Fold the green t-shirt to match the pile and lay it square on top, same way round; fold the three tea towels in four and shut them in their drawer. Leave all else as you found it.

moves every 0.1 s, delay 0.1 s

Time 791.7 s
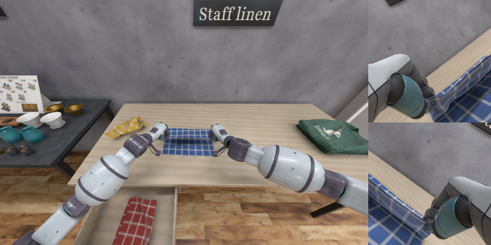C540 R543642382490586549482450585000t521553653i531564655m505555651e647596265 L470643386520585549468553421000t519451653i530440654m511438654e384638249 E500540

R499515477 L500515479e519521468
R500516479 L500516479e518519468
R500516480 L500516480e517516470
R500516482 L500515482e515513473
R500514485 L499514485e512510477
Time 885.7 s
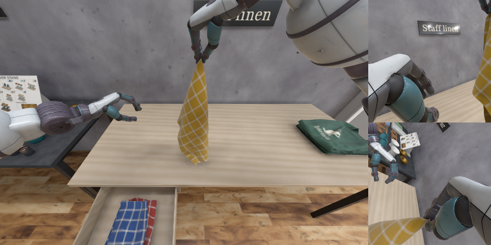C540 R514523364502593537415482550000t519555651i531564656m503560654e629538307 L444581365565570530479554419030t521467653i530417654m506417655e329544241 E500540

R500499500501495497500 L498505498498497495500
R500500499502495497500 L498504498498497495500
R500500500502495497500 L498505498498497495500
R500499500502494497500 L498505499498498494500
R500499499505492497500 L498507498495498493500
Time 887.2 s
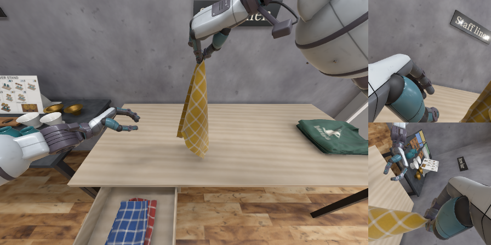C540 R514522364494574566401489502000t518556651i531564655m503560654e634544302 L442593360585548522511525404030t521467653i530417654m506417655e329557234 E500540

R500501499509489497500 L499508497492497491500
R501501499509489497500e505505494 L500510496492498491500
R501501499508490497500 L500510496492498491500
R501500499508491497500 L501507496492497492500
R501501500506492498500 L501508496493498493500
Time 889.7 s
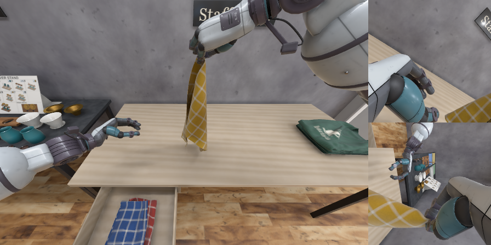C540 R514522364479559578403500474000t518556651i531564655m503560654e638549299 L443599356593532519520500402030t521467653i530417654m506417655e329561232 E500540

R500495521 L500503500
R500494527 L500504501
R500495531e490496510 L500505501
R500495533 L500505500
R500496533501500499500 L500505500
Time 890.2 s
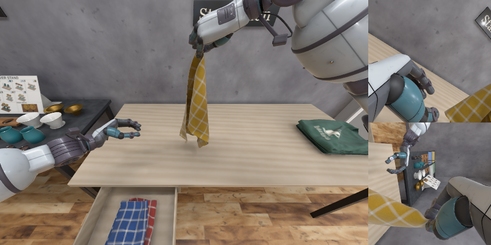C540 R514519377479559578403500474000t518556651i531564655m503560654e632548304 L443601356593532519520500402030t521467653i530417654m506417655e330563231 E500540

R500497532 L500505500
R500499532501500500500 L500505500
R500500532 L500505500
R500501533 L500505500
R500502534e487498510 L500506500
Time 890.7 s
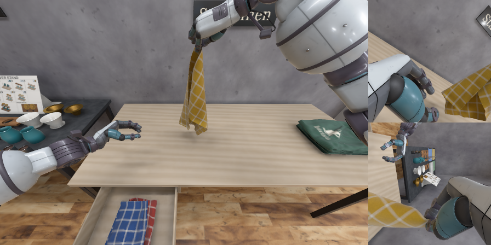C540 R514518395479559578404500474000t518556651i531564655m503560654e624548311 L443603356593532519520500402030t521467653i530417654m506417655e330565231 E500540

R500506537e486499510 L500507500
R500509538e484502511 L500507500
R500512536e485504510 L500507500
R500515531e488506507 L500508500
R500516520 L500507500
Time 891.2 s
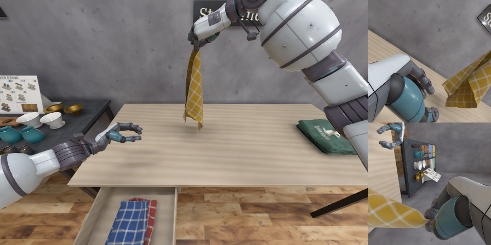C540 R514523414479559578404500474000t518556651i531564655m503560654e616549316 L443607356593532519520500402030t521467653i530417654m506417655e331568231 E500540

R500518508 L500507499
R500524495 L501508499
R499527487 L503508500
R499529481 L503508500
R498530478 L503509500
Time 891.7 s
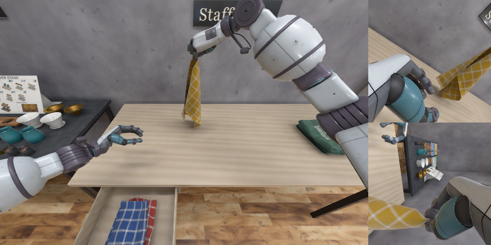C540 R513535415479559578403501474000t518556651i531564655m503560654e619558313 L443611356593531519520500402030t521467653i530417654m506417655e332572231 E500540

R497528477e516514486 L502509500
R496525477 L502509499
R497521476 L501508498
R497522475 L501508498
R497520474 L501508499
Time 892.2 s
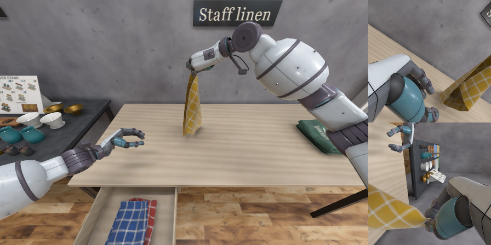C540 R512549402480558579403501474000t518556651i531564655m503560654e627565305 L444616356593532519520500402030t521467653i530417654m506417655e333576231 E500540

R496520472 L502508499
R496518471 L502508499
R495517471 L502508498
R495516471 L501508498
R495515471e511504488 L501508499499500501500
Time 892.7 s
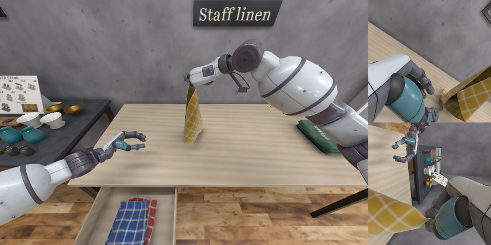C540 R510559387479558579403501474000t518556651i531564655m503560654e633570298 L445620355593532519520500402030t521467653i530417654m506417655e334580230 E500540

R496514471 L502508499499501502500
R496513471 L502507499500502503500
R495513471 L502507499500502503500
R495513470 L502507499499502503500
R495511469 L503507499499502503500
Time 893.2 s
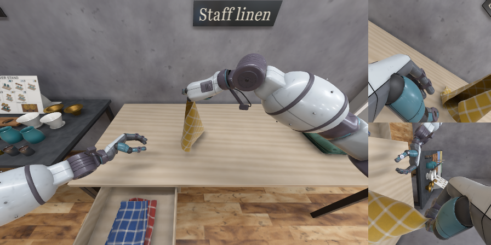C540 R507567371479558579403500474000t518556651i531564655m503560654e638573292 L446624355592535517518500402030t521467653i530417654m506417655e333577233 E500540

R495510469 L503507499500502503500
R495509472 L503506499500502503500
R496508476 L502505499
R497506481 L501504499499501502500
R498503487 L502504499
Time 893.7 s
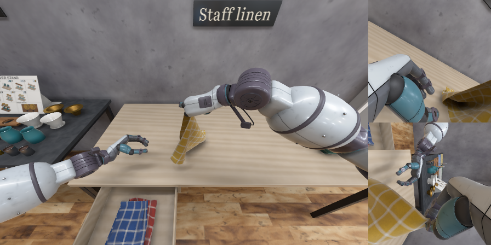C540 R505572356479558578403500474000t518556651i531564655m503560654e641576288 L447628354591540514515500401030t521467653i530417654m506417655e333575236 E500540

R499501494
hold
R500500500
hold
hold
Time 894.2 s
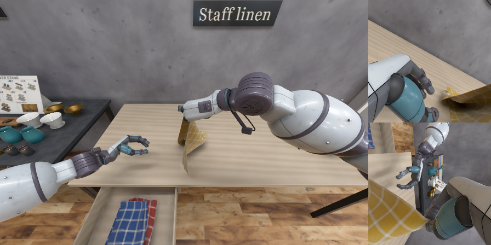C540 R504572354479559578403500474000t518556651i531564655m503560654e641576288 L448629354590541513515500401030t521467653i530417654m506417655e333575236 E500540

R500500500
hold
hold
hold
hold
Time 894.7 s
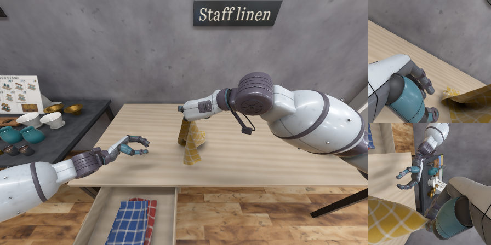C540 R504572354479559578403500474000t518556651i531564655m503560654e641576288 L448629354590541513515500401030t521467653i530417654m506417655e333575237 E500540

hold
hold
hold
hold
hold
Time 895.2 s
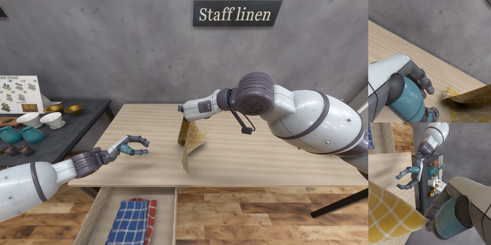C540 R504572354479559578403500474000t518556651i531564655m503560654e641576288 L448629354590541513515500401030t521467653i530417654m506417655e333575237 E500540

R497500501500502500500 L495499499
R494500502500505500500 L490498499500499501500
R491500503500507500500 L485497499500497502500
R488499504500509499500 L482497499500496501500
R486499505500510499500 L479496499500496501500
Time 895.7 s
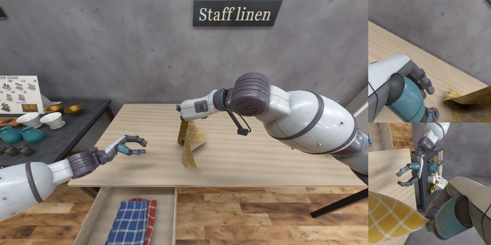C540 R502572355485559579402500482000t518556651i531564656m503560654e636578293 L443628354589542516517500402030t521467653i530417654m506417655e332573232 E500540

R485499505499511500500 L478495499500496502500
R485500506499512500500 L478495499499496502500
R484499506500512500500 L478495500499496502500
R483499506500511500500 L478495500500496502500
R483500507499511500500 L479496500500495502500e497491488
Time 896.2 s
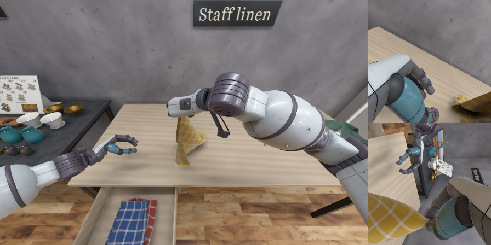C540 R494572358501560580400500502000t519556651i531565656m503560654e621582304 L431625354586545522525500403030t521467653i530417654m506417655e330567225 E500540

R483500507499512500500 L479496500500495501500
R483499507500512499500 L479494501500495501500
R483499508500512499500e467498521 L479495501499495502500
R482500510500512500500e467497519 L480495501499495502500
R482500512500511500500 L480495501499494502500
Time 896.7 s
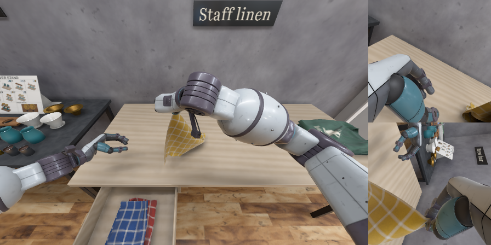C540 R486572362518562577403500523000t519556651i531565656m503560654e603582315 L419623354583548529534500406030t521467653i530417654m506417655e328561220 E500540

R483500514499511500500 L480495501499494502500
R483500515499511500500 L481494502500494502500
R483500516500512500500 L481494502500494502500
R484500517500512500500 L482495502499494502500
R484499518500511500500 L483495502499494502500
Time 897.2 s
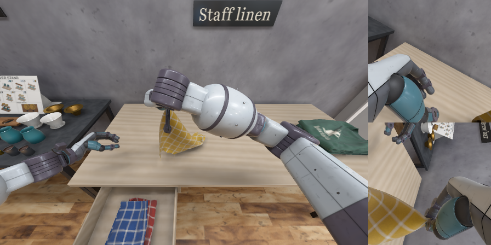C540 R478572370534563570410500543000t519556651i531565656m503560655e585581323 L409620355577551538544500410030t521467653i530417654m506417655e328558215 E500540

R485500518499511501500 L484495502499494502500
R486500518499511501500 L484496502499494502500
R487500518500511500500 L485496503499495502500
R487499519500511500500 L486496503499495502500
R488499520500511501500 L487496503499494501500
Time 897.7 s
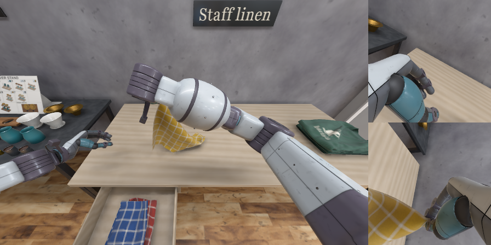C540 R471572380547565560421501561000t519556651i531566656m503560655e569579328 L400618357571555544553500415030t521467653i530417654m506417655e328557211 E500540

R489500520500511501500 L488497502499495501500
R491500519500510501500 L490497502499495502500e500499498
R492500517500508501500 L492497502499496502500
R494500514500506500500 L494497502500497501500
R496500509500504500500e491493503 L496499501500498501500
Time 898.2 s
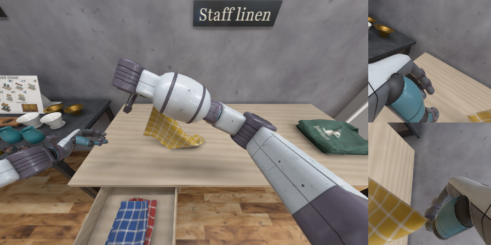C540 R466572389556566550433500574000t519556651i531566656m503560655e558576330 L394616358566557549560500420030t521467653i530417654m506417655e328558210 E500540

R498500504500502500500
L500499500500499500500
R501499500
L500500500
hold
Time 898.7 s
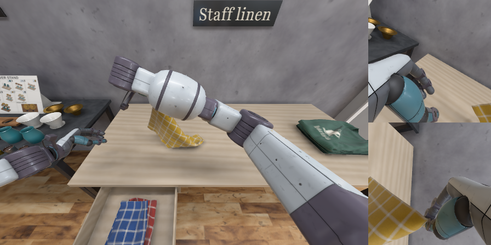C540 R465572391557566548435501576000t519556651i531566656m503560655e557575330 L393616359564557551562500421030t521467653i530417654m506417655e328558209 E500540

hold
hold
hold
hold
hold
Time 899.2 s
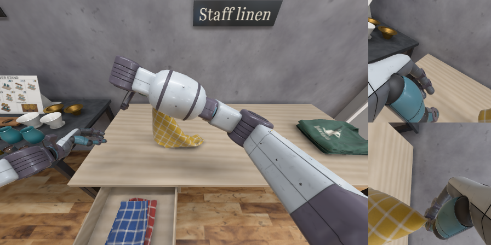C540 R465572391557566548435500576000t519556651i531566656m503560655e557575330 L393616359564557551562500421030t521467653i530417654m506417655e328558209 E500540

hold
hold
hold
hold
hold
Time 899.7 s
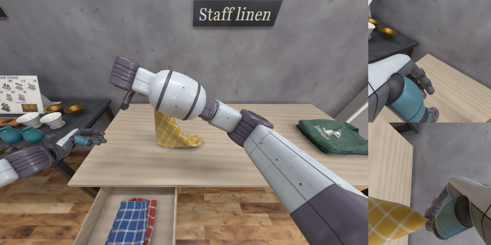C540 R465572391557566548435500576000t519556651i531566656m503560655e557575330 L393616359564557551562500421030t521467653i530417654m506417655e328558209 E500540

hold
hold
hold
R500500497500499501500 L501501501500502500500
R500500494499497501500 L503503502500504499500
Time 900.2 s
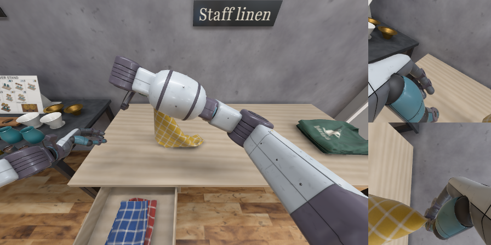C540 R465572391557566548435500576000t519556651i531566656m503560655e557575330 L393616359565557550561500421030t521467653i530417654m506417655e328558210 E500540

R501500490499496501500 L505505503501506499500
R501500487499494502500 L505506503501507499500
R501500485498493502500 L506506504501508498500
R502499485498493502500 L506507504500509498500
R502499488498494501500e512500499 L505505504500507498500
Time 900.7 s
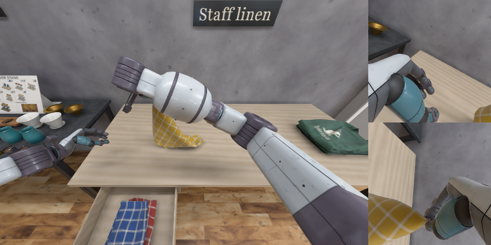C540 R465572385550569552427500569000t519556651i531566656m503560655e562578329 L396619360572555542551500414030t521467653i530417654m506417655e327552216 E500540

R502500492498496501500e511495500 L504504503500505499500
R501500494499497501500e509493501 L503502502501504499500
R501499494499497501500e509493501 L502502502501503499500
R501500493499497501500e509494501 L502503502500503499500
R501500495499498501500e507496500 L502501502500503500500
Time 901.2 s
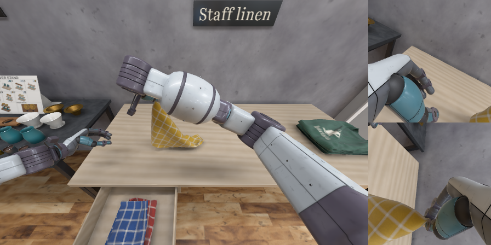C540 R466572380545571555422500563000t519556651i531566656m503560655e568575329 L398620361577553536543500410030t521467653i530417654m506417655e327550221 E500540

R501501497 L501502501500502500500
R501500498499499500500 L501501501
R500500497499498500500 L501502500500501499500
R501499497 L501501500500502500500
R501499497500499501500 L501501501500502500500
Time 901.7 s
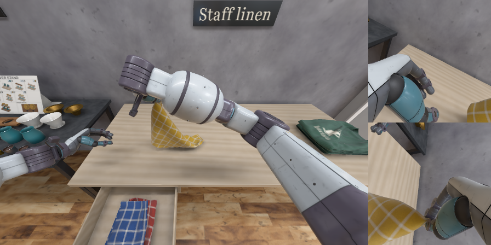C540 R466572378543572555420501561000t519556651i531566656m503560655e570575329 L399621362578553534540500408030t521467653i530417654m506417655e327550222 E500540

R501500498500499501500
R501501498499498500500 L502501501500501500500
R500500497 L501501501500502500500
R500500497 L501501501
R500500497500499501500 L500501501
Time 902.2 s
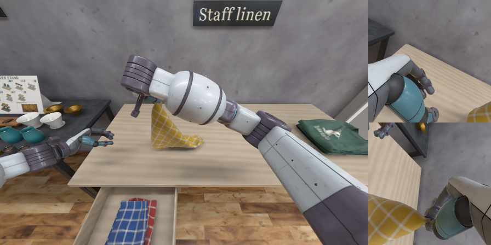C540 R467572377541572556419501559000t519556651i531565656m503560655e571576328 L400622362579552532537500407030t521467653i530417654m506417655e327550224 E500540

R501500498500498501500 L501501501500502500500
R501500497 L501501501
R502500496499498500500 L502501502500503499500
R502500494499497501500 L502502502499504499500
R502499494499497501500 L503502503499504499500
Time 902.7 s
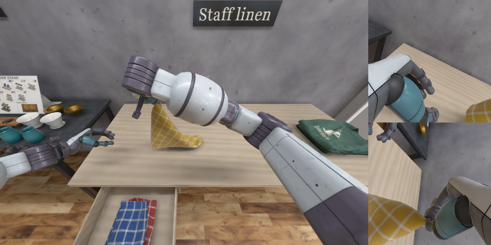C540 R467572375539573557417500556000t519556651i531565656m503560655e573577328 L401622363581551530534501406030t521467653i530417654m506417655e327550225 E500540

R502499494499497501500 L503502503499505500500
R502500493498496501500 L504503503500505499500
R504500489498494501500 L505505504500507499500
R505500485498492501500 L507507505500508499500e502507513
R507500484498491501500 L507504507500509498500
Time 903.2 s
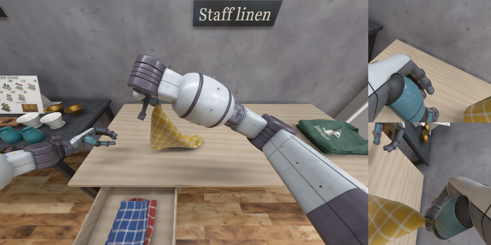C540 R468572370532574558413500549000t519556651i531565656m503560655e578579326 L403624364584550521524500403030t521467653i530417654m506417655e328553230 E500540

R508500484497491501500 L507504507500509498500
R508500484497491501500 L508505507500510498500
R508499484497491501500 L508505507500510499500
R509500484497491501500 L508505507500509499500
R510500485497491501500 L508504508500509498500
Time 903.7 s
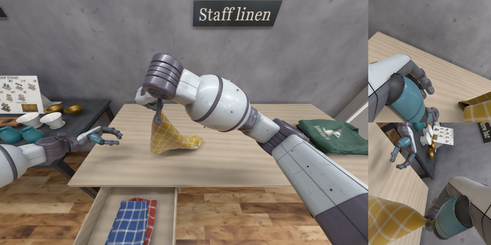C540 R472572362521577560406500533000t519556651i531565656m503560655e587582323 L408626367588548506507499400030t521467653i530417654m506417655e330559239 E500540

R511500484497491501500 L508504508500509498500
R511499484497492501500 L508504509500509498500
R510499486497492501500 L507503508500508498500
R508500488497493500500 L506502506500507499500
R506500491498495500500 L504502505500505499500
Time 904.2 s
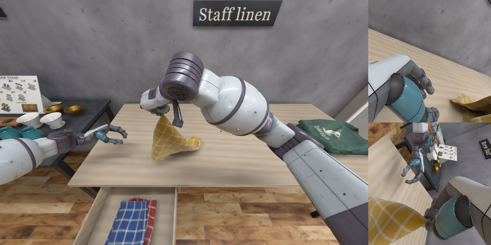C540 R477572353510580559402499518000t519556651i531565656m503560655e596584319 L412628370589544491491499400030t521467653i530417654m506417655e334565248 E500540

R505500494499497500500 L503501504500504499500
R502501497499498500500
hold
hold
hold
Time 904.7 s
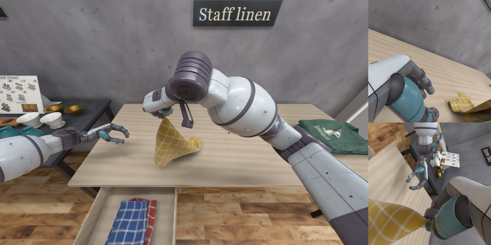C540 R478572351508581558401500514000t519556651i531565656m503560655e598584318 L413629372589544487486499401030t521467653i530417654m506417655e335566251 E500540

hold
hold
hold
hold
hold
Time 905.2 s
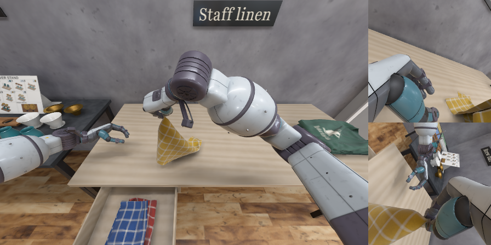C540 R478572351508581558401500514000t519556651i531565656m503560655e598584318 L413629372589544487486500401030t521467653i530417654m506417655e335566251 E500540

hold
hold
hold
hold
hold
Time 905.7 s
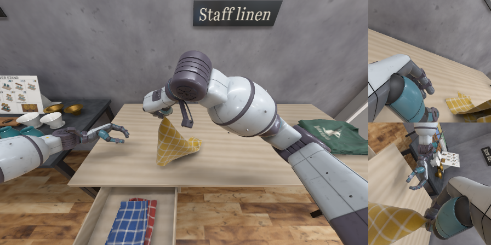C540 R478572351508581558401500514000t519556651i531565656m503560655e598584318 L413629372589544487486500401030t521467653i530417654m506417655e335566251 E500540

hold
hold
hold
hold
R503500498500498500500 L502500499
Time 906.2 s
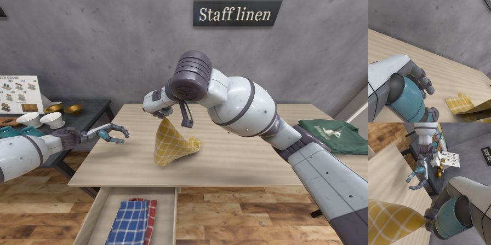C540 R478572351508581558401500514000t519556651i531565656m503560655e598584318 L413629372589544487486500401030t521467653i530417655m506417655e335566251 E500540

R506499497500496500500 L506500499
R510499495500494500500e516498493 L510500498
R513500494501493500500e520498491 L512500497
R514500493501491500500 L513500496
R515500492500490500500 L513500496
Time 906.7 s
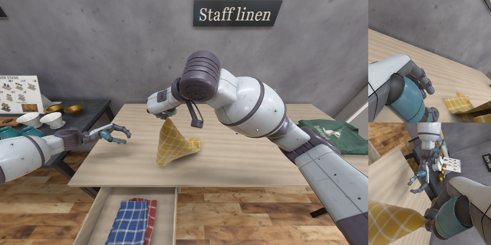C540 R483572349503580560400500505000t519556651i531565656m503560655e606584314 L417629371589544487486499401030t521467653i530417654m506417655e335566251 E500540

R515499493500490500500 L514499496501500500500
R515500493500491500500 L514500496
R516501493500491500500 L514500496
R516500493501490500500 L514500496
R516500494501490500500 L514500496
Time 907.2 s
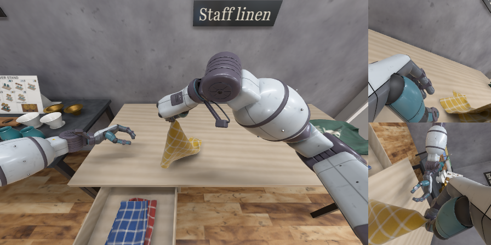C540 R491572345492579560401500487000t518556651i531565656m503560655e618584306 L425628368589544487486500401030t521467653i530417654m506417655e335567251 E500540

R516500494500491500500 L514500496
R516500494500491500500 L514500495
R515501494500490500500 L514500495
R516500495501490500500 L514500495
R517500495501491501500 L514500495
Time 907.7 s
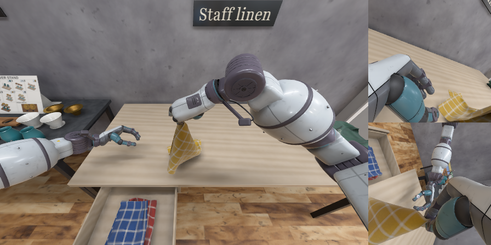C540 R499572341481578559405500469000t518556651i531565656m503561655e628584298 L432628366589544488486500401030t521467653i530417654m506417655e335567251 E500540

R517500496501491501500 L514500495
R518501497501491500500 L514500495
R518500498501491500500 L514500495
R518501498500490500500 L513500496
R518500498500490501500 L514500495
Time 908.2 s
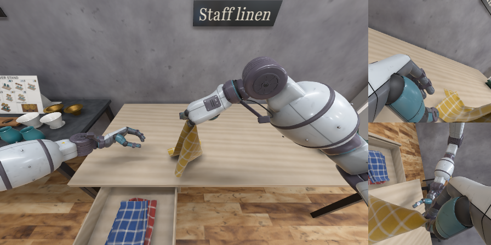C540 R508572339470576557411500454000t518556651i531564656m503561655e637584288 L440629363589544488486500401030t521467653i530417654m506417655e335567252 E500540

R519501499500491501500 L514500495
R519501500501491500500 L514500494
R519500500501491500500 L514500494
R517500500501492500500 L512500495
R515501500501493500500 L511500496
